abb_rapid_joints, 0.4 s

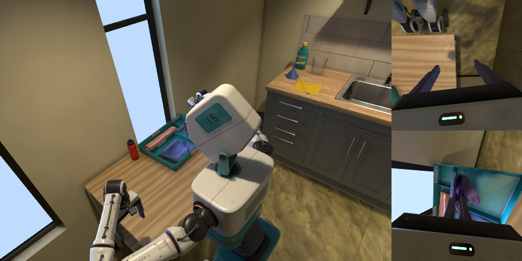R joints 98 40 -107 38 -73 59 82, 721 -457 148, 49 3 -87, -87 -6 -49, 9. L joints 120 79 -101 126 105 -101 -125, 332 337 193, 0 0 -100, -12 99 0, 110. Torso joints 329. Base. Camera -289 524 1132, 55 -56 -62, -75 -66 -7
T_ROB_R: MoveAbsJ [97.8,40.3,-106.7,38.1,-73.4,58.7,81.9], vmax, fine, tool0;
T_ROB_R: g_MoveTo 8.9;
T_ROB_L: MoveAbsJ [119.5,79.1,-101.2,126.0,105.0,-101.0,-125.2], vmax, fine, tool0;
T_ROB_L: g_MoveTo 109.8;
Set_torso [329.4];
Set_base [0.0,0.0,0.0];

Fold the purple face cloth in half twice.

T_ROB_R: MoveAbsJ [108.4,43.8,-112.3,47.1,-72.9,65.7,87.0], vmax, fine, tool0;
T_ROB_R: g_MoveTo 5.8;
T_ROB_L: MoveAbsJ [123.4,76.6,-105.2,125.8,106.3,-99.5,-109.7], vmax, fine, tool0;
T_ROB_L: g_MoveTo 88.7;
